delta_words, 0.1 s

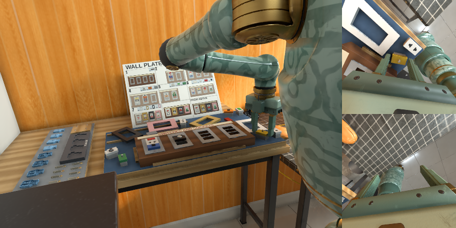R 694 294 825, 0 100 0, 99 0 -12, 110. L 283 357 740, 0 100 0, 65 0 -76, 48. Base. Camera 408, -3 34 94, 100 8 0

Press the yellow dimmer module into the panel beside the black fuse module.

R right 0 L right 1 close 21 B500500500
